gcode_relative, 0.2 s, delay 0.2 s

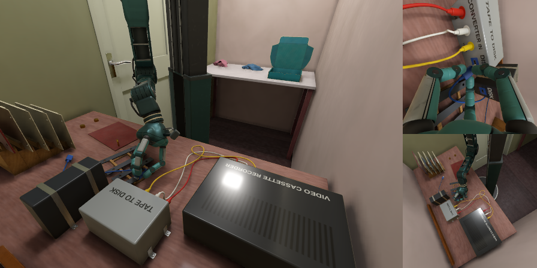R 226 350 68, 59 54 -60, 81 -34 49, 15, tips 0 -17 151, 11 7 149, -15 9 151. Base. Camera 281 776 438, -45 -73 -52, -86 52 1

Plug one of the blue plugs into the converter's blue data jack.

G91 G1 X2.3 Y1.4 Z-3.6 A0.2 B2.0 C-4.2 S0.6
